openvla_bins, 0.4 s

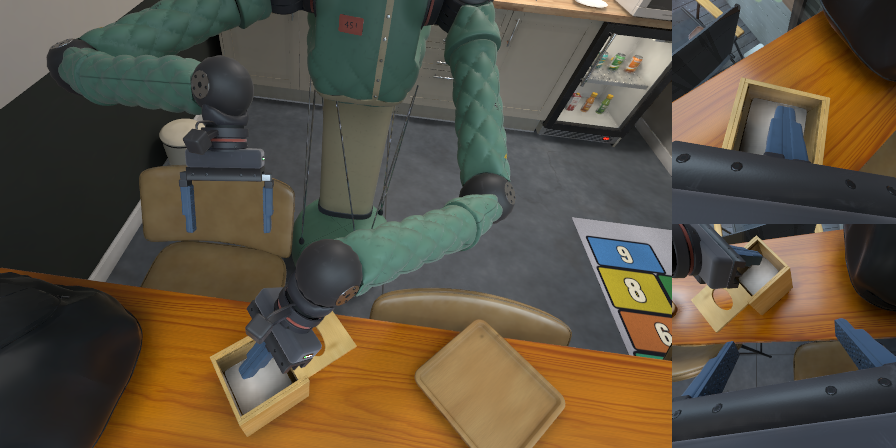R -173 1 577, -3 97 24, -100 -1 -8, 110. L -131 218 537, -58 74 33, -56 -66 50, 0. Camera 669, 7 -64 -77

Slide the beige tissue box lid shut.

128 128 128 128 128 128 255 143 117 129 130 125 123 0
